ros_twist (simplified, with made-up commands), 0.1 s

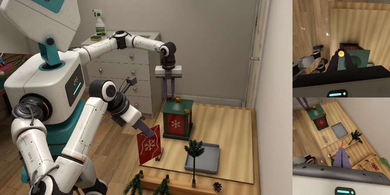R 441 -196 335, 43 34 -84, 63 -78 1, 2. L 513 296 188, 0 0 -100, 100 -5 0, 23. Base. Camera 524 -963 924, -9 86 -50, 100 6 -7

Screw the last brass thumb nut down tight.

right_twist: {linear: {x: 0.000, y: 0.000, z: 0.000}, angular: {x: 0.00, y: 0.00, z: 0.00}}
right_gripper: {position: 0.000}
left_twist: {linear: {x: 0.000, y: 0.000, z: 0.000}, angular: {x: 0.00, y: -0.01, z: 0.05}}
left_gripper: {position: 0.000}
cmd_vel: {linear: {x: 0.000, y: 0.000}, angular: {z: 0.00}}
